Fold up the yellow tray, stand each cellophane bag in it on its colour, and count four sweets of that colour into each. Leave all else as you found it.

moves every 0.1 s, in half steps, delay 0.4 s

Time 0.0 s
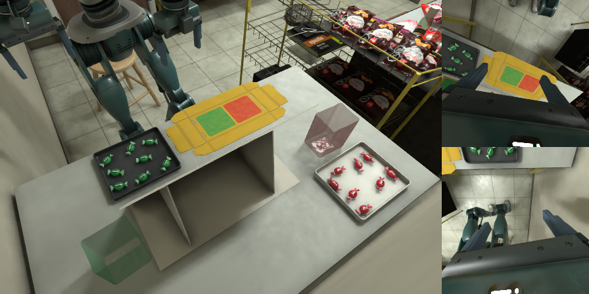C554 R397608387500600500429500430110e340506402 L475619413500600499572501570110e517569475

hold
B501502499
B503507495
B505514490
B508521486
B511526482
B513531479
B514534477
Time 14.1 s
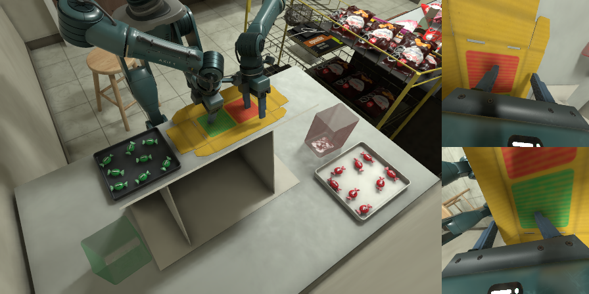C554 R489661401486596524551528418078e428580388 L530662399514596475550472418068e549600482

R499516497502500501497
hold
R499516497501500503497
hold
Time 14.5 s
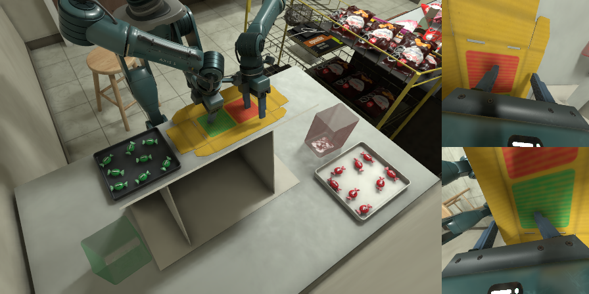C554 R489662401486596524551528418077e428580388 L530662399515596475550471418068e549600482

R499516497502502501497
hold
R500518496502502501497
hold
hold
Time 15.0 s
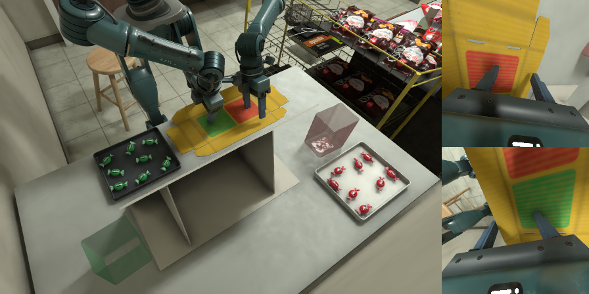C554 R489661401485596524551528419075e428580388 L530662399514596475550471418068e549600482

L507514497498500499526
R500516496 L508510495497500498500
L510508492496500495538
L509512494501500498500
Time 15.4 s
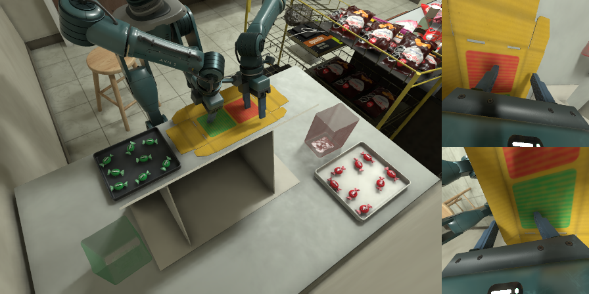C554 R489661401485596524551529419074e428580388 L530662399515596475550471418068e549600482

L508518495510500504519
L504528500521500511500
R500518496498502499497 L500536507530500517500
L500536507531500518500
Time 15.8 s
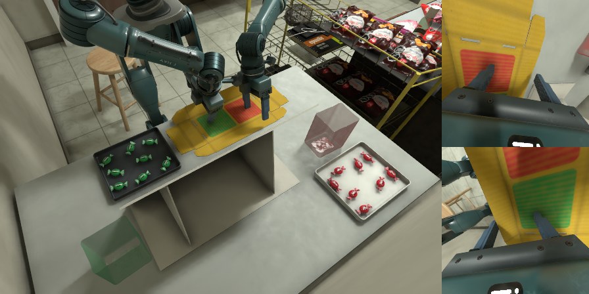C554 R489661401485596525551529419074e428580388 L532661397516595474550469419093e549599481

L497536508528500515500
L497532508523500512500
L496530510517500511497
L495528511
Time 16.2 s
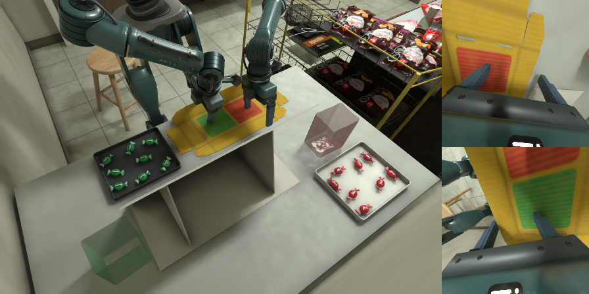C554 R489661401485596524551528419074e428580388 L533664396505599490552489416102e543598474

R500518496499500502497 L495528511502500501497
R500514496501500503497
hold
L498528511503502499500
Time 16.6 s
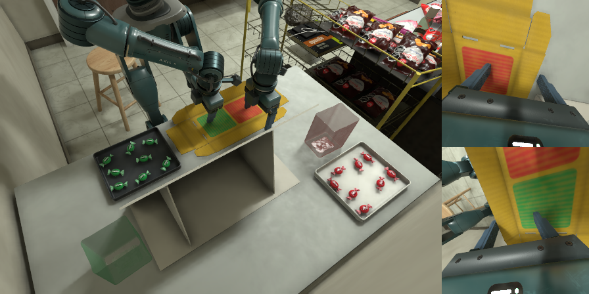C554 R489662401486596524551528419072e428580388 L532665396499600501553501415099e538597469

L496528510503502499497
L496526510500502500500
L496524510
L496522510498502499500
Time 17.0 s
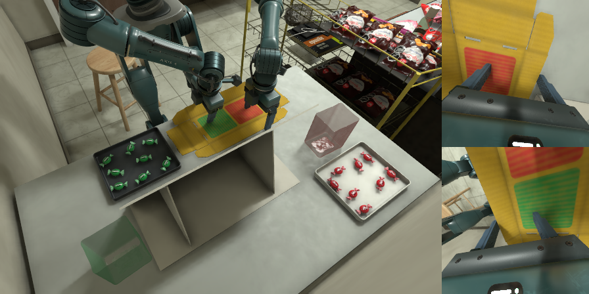C554 R489662401485596524551528419071e428580388 L532666396499600501553501415097e539597469

L496520510498502496500
L496520510496502495500
L496518510495502497500
L496518510493502496500
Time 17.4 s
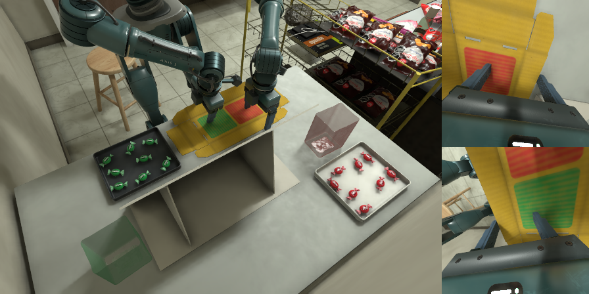C554 R489662401485596524551528419071e428580388 L532665396499600500553501415097e539597470

L495516511492502495500
L497514512489502491497
L495514511488502490500
R499514497 L496512510483500489497
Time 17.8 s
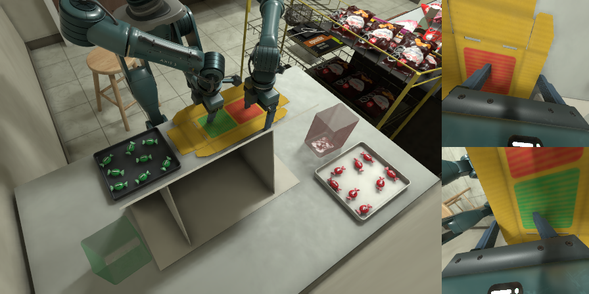C554 R489662401485596524551528419071e428580388 L532665397502600496553496415097e541598472

L496510510481500488500
L496510510480500487497
L495510511480500487500
L497512508486500491497
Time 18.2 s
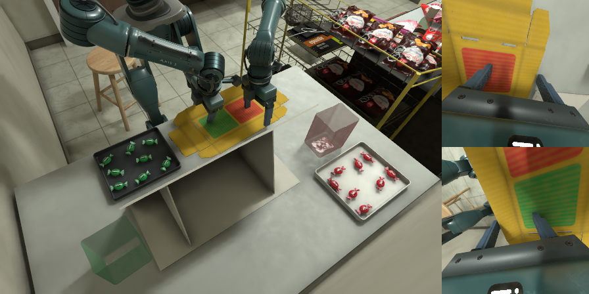C554 R489662401485596523551528419070e428580388 L532663398508599487552485416089e545599477

hold
L501518503498500499497
hold
L502516501498500499497
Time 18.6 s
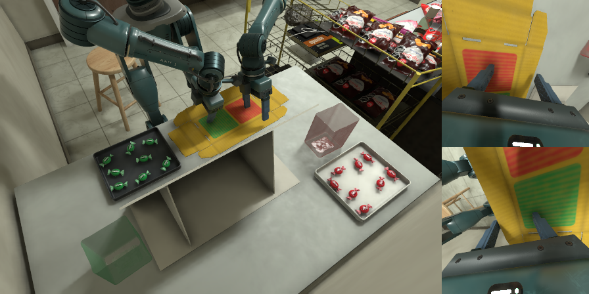C554 R489662401485596523551528419070e428580388 L531662399515596475551471419082e549600482

hold
L504516498498500499497
hold
L505516496498500499497
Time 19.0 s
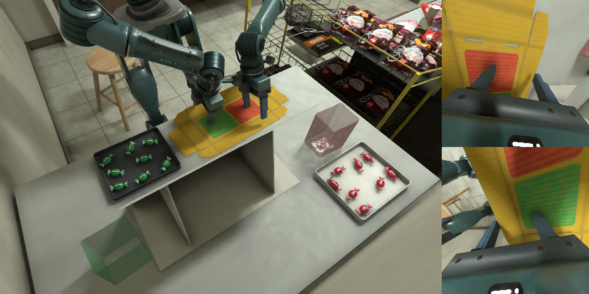C554 R489662401485596523551527419070e428580388 L531662399515596475550471419075e549600482

hold
hold
hold
R502512494510500506506 L503514502491500492506
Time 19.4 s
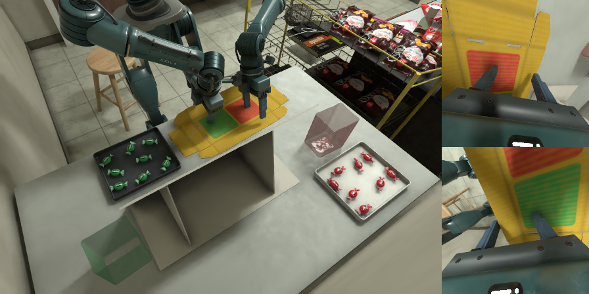C554 R489662401486596523551527418070e428580388 L531662399514596476550472418069e549600482

R505514489515500510493 L499516509486500489493
R508518484514500509500 L496522514488500492500
R498506503497500498493 L504504493498500499500
L506500490498500499508
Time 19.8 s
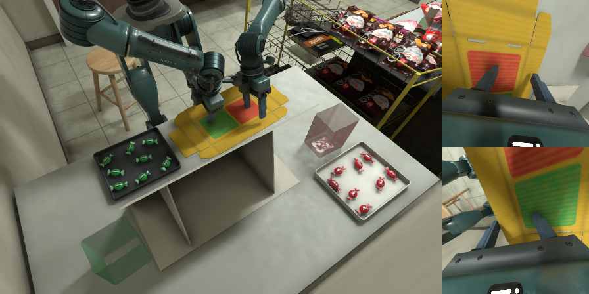C554 R489662401484596525551529419070e429580388 L531662399516595474550470419070e549600483

hold
L497502501
hold
R498506499505500503511 L497508505497498498504
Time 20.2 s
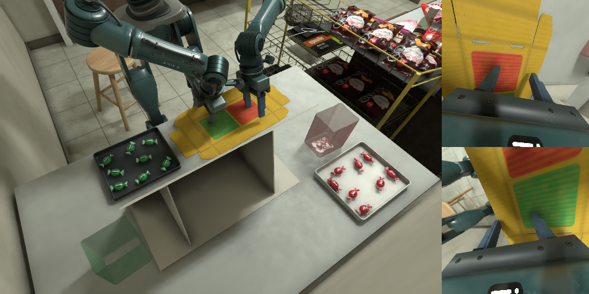C554 R489662400484596525551529419064e429580388 L531662399515596475550471418068e550600482

R500514496510500506500 L494516510490498496500
R503524488512500508493 L490526515489500495493
R505528484510500506493 L487532520493500496500
R503528488508500505493 L488532519497500498493
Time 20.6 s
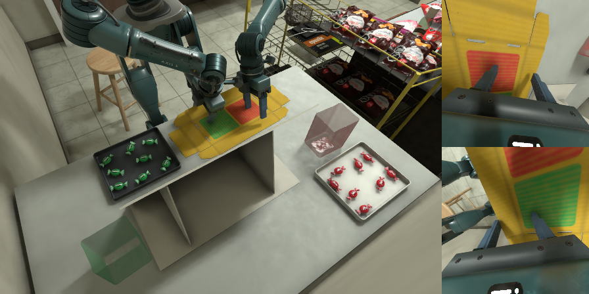C554 R489661400484595526550531419072e429580388 L531661399517595473550469419074e550600483

R505532484507500504500 L486536522500500500500
R505532484505500503493 L487536520502500501493
R506534483500500500500 L485538524507500504500
R505532484493500496493 L488536519514500509493
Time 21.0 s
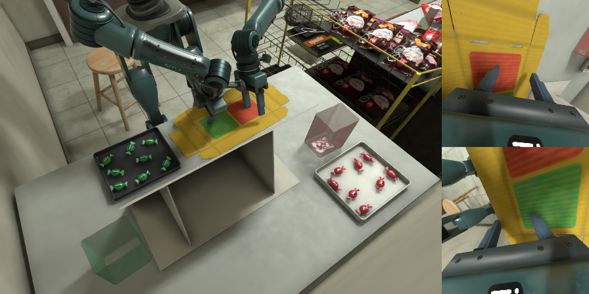C554 R490662399481593531549536421056e433583390 L530662401521592466548460422057e551602486

R507534481485500490500 L486538522522500514500
R504532486478500486493 L488536519530500517493
R502504497502500501500 L502504497502500501500
R497496505512500508494 L506500490498500499508
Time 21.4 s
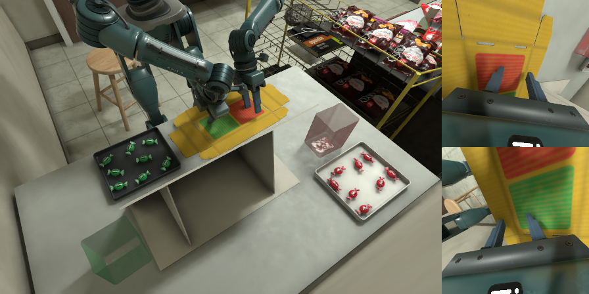C554 R492663397481593531549536421036e434584391 L529663403520592467549461422038e551602487

R500500504
hold
L499506502
R501500498502500501529 L499506502502500501513
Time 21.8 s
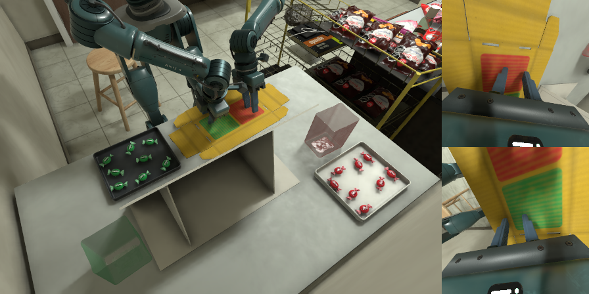C554 R493663395483595527550532420021e433583390 L529663402518594470550465421035e551602486

R497506501505500503500 L498512503498500499500
R493516503508500505513 L494528510497500498494
R497522498507500504500 L491534514498502499493
R500524493502500504493 L493534515505502503493
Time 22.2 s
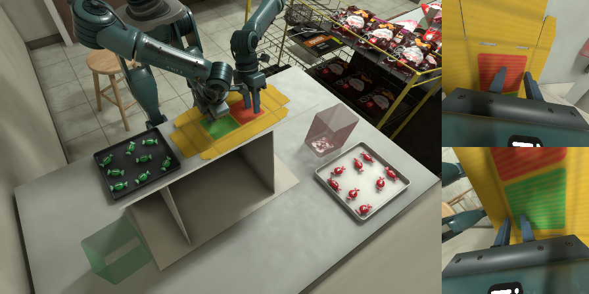C554 R492663396483594528550533420026e433583391 L529662402519593469549464421046e551602486

R502526489492500497500 L493534515514500509493
R500526493484500492493 L491536518521500511500
R502528489476500485500 L493534515528500515493
R501526491473498483500 L492536516532500520500
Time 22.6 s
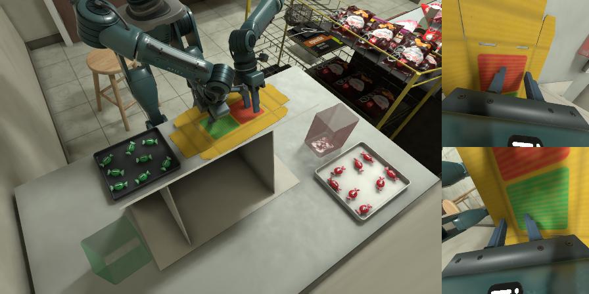C554 R492663396481593531549537421030e435584392 L529663403520592467549462422039e551602487

R502526489476498485500e481488488 L494534513527500517500
R502528489485500490500 L491534514520500513500
R502526489492500495500 L491532514514500509500
R502526489495500497503 L491532514511500505503
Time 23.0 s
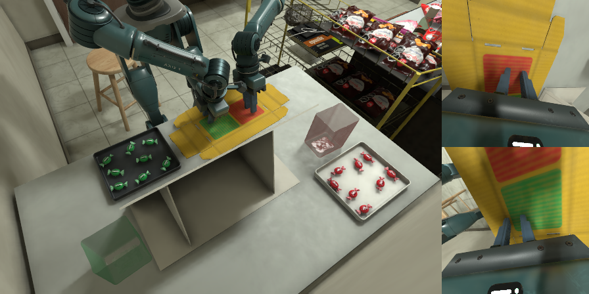C554 R493664395490598516552519417021e430582389 L528664404510598482552479417021e549602483

R502522489503500502500 L492530512503500499500
R501518491512500508507 L494526510493500496508
R500514493519500512500 L495522511486500491500
R494512501524500515514 L496520510485500490514
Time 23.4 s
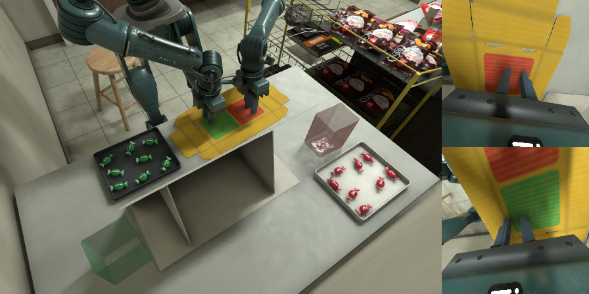C554 R493664395495600509553510416021e428579387 L528665404506599489552488416021e547601481

R492508505522500514500 L498516506483500489500
R493510503519500515516 L498516506486502491516
R492506505 L502514501494502494500
R491510504500500500514 L502518501506500502514
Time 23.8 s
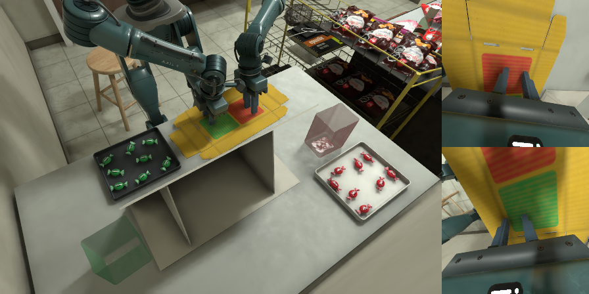C554 R493663395488597520552523418036e431581389 L528663404513597478551475418036e550602484

R489510507490500494500 L504518498515500507500
R489516507482502491500 L504522498523500512500
R491512506485502493500 L504518498519500512500
Re493490496 L503514499508500505500
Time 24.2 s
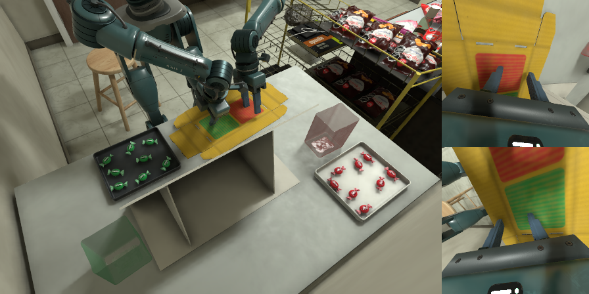C554 R492662397484595527551531420059e432582390 L529662402517594472550467420059e551602486

R493508503500500500500
hold
hold
R494506501502500504500
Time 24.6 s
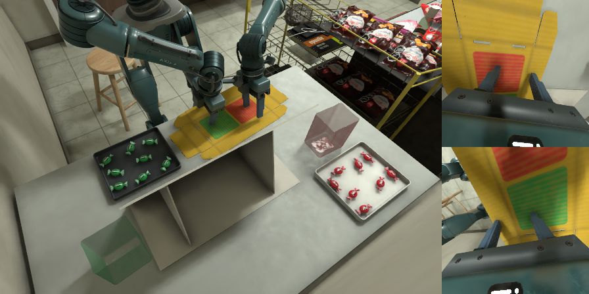C554 R491663398490598517552520417063e428580387 L529663402509598483552481417062e548601481

R496510502 L500514500
R495514504 L499518502
R489514510 L496518502
R481512514 L492518502
